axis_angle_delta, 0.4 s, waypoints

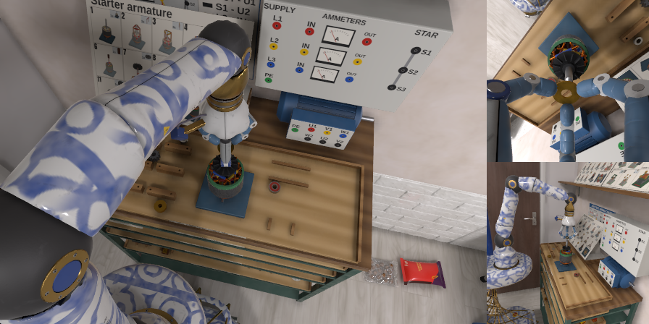R 453 -68 238, -1 0 -100, 96 27 -1, 27, tips 0 -22 133, 18 10 132, -19 10 133. Base. Camera 120 -158 797, 48 7 -87, 22 -97 4

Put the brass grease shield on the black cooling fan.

position: 0.1 0.1 -0.4; rotation: 0.89 -0.30 0.34 0.1; gripper: 1.2; thumb: 0.0 0.3 -0.2; index: -0.4 -0.3 -0.2; middle: 0.4 -0.3 -0.3
base: 0.0 0.0 0.0
